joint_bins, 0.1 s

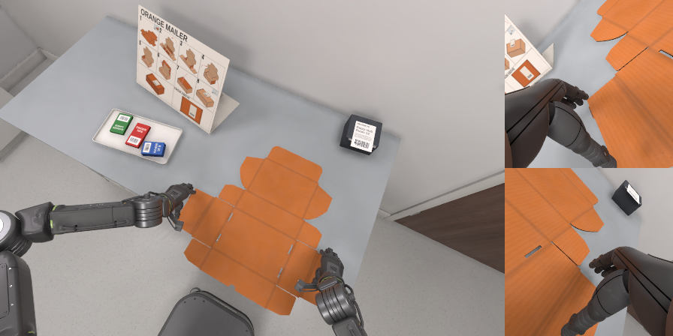R joints 60 54 -72 109 46 -69 54, 533 -211 47, -9 0 -100, 99 6 -9, 81, tips 13 -11 103, 17 89 104, 3 90 106, -11 90 102, -24 88 86. L joints 81 64 -100 114 49 -60 67, 508 259 47, -9 0 -100, -99 -5 9, 81, tips 13 11 103, 18 -89 104, 3 -89 106, -11 -90 102, -24 -88 86. Torso joints 680. Base. Camera 419 -19 851, 35 16 -92, 47 -88 2

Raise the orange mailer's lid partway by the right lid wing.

132 128 130 126 134 126 124 255 128 128 128 128 128 128 128 128 128 128 128 128 128 128 128 130 126 130 140 116 125 134 255 128 128 128 128 128 128 128 128 128 128 128 128 128 128 128 128 128 128 128
